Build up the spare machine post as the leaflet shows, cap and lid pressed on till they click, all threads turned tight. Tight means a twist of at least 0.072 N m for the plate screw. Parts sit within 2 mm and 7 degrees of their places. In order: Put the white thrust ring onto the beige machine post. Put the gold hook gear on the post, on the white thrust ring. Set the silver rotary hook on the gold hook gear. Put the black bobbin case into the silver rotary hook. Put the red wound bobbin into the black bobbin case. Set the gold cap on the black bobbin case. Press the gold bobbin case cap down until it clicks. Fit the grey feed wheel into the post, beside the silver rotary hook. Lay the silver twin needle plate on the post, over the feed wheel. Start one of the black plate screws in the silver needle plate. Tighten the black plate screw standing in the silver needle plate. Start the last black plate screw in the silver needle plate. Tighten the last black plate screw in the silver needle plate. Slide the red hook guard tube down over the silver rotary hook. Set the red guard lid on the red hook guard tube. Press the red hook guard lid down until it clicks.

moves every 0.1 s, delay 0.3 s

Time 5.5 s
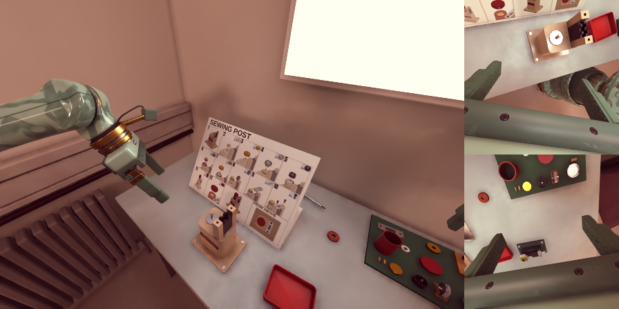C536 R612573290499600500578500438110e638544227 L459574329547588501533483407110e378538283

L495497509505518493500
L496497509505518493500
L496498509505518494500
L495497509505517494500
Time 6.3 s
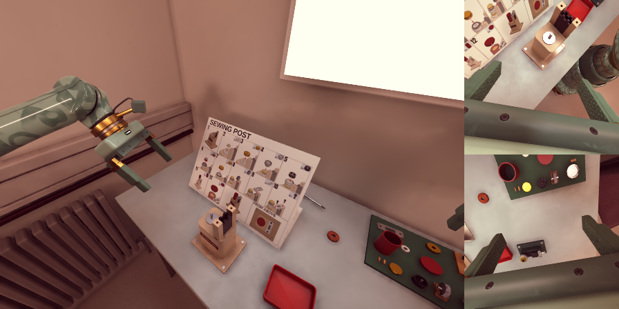C536 R612573290500600500578500437110e638544227 L455572337560578484481494402110e382544288

hold
hold
hold
R503510505500507500460
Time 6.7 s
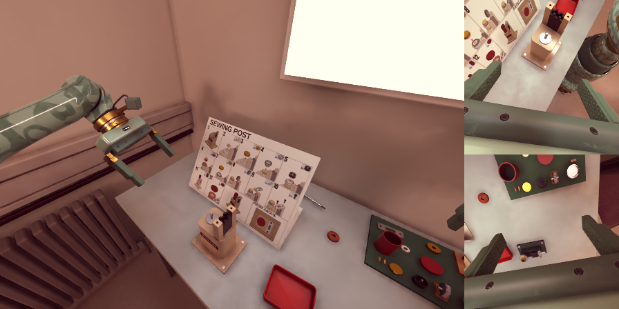C536 R612573290500600500578500437110e638544227 L454571340562575477466500406110e385545290

R506521511500514500460
R508527514500517500460
R509527514501518500460
R509527513501518500460
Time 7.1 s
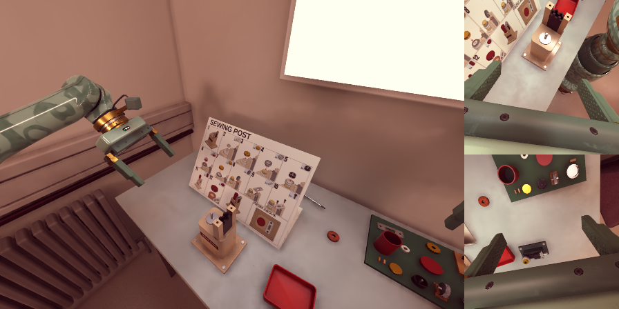C536 R614577292500600500572500430078e638544227 L454571340562575478466500406110e385545290

R509527513501518500488
R508527514500518500500
R508527515500519500500
R509527515501519499500
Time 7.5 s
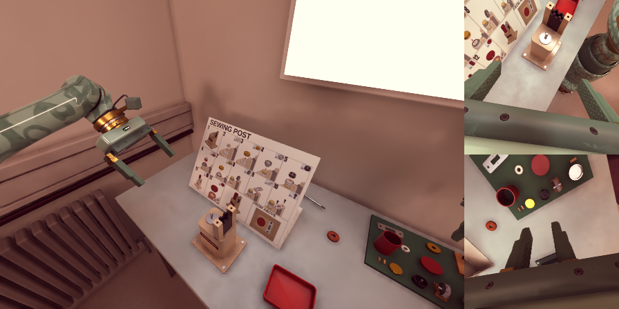C536 R617588298499600500552500414028e638544229 L454571340562575478466500406110e385545290

R509527514501518499500
R509527513501518500500
R509527514501518500500
R509527514501518500500
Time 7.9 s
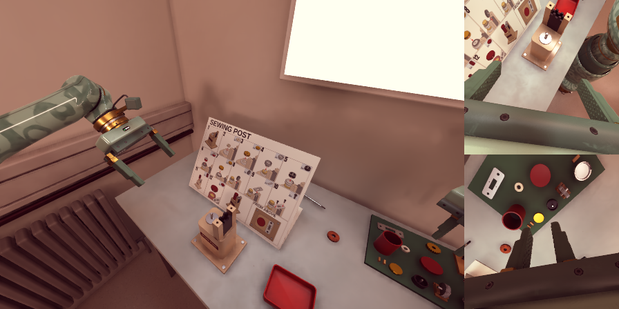C536 R621600304500600500527500404028e638542234 L454571340562575478466500406110e385545290

R509526514501518500500
R509526514501518500500
R509526514501518500500e497497520
R508525513501517500500
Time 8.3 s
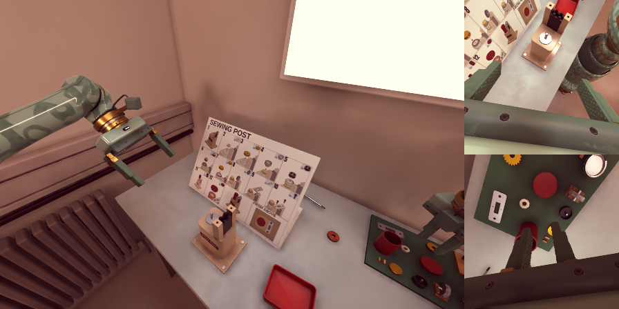C536 R624611310499600500501500400028e637542240 L454571340562575478466500406110e385545290

R507521512501515499500
R504514506500509500500
hold
hold
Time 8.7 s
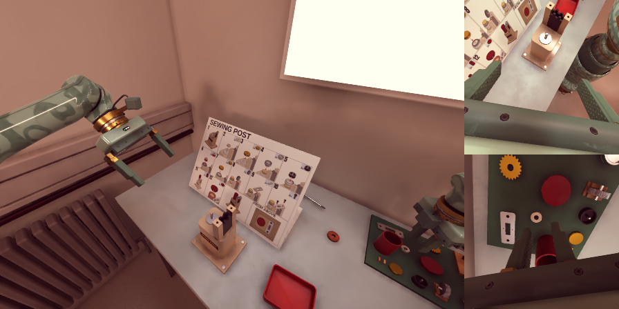C536 R628622316499600500476500403028e636541248 L454571340562575478466500406110e385545290

hold
R500499500
hold
R500499500
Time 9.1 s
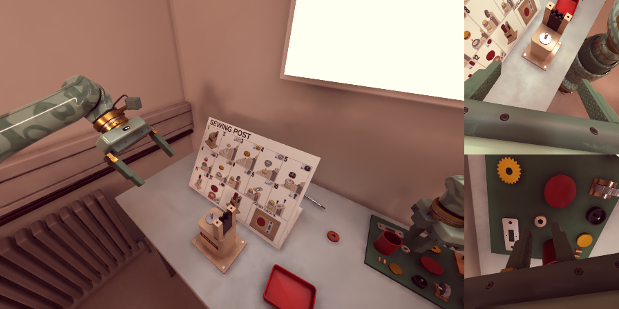C536 R628623317499600500474500404028e636541249 L454571340562575478466500406110e385545290

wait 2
R500510500
R500520501
R500522500
R500516500e499509503
R500509499e500507500
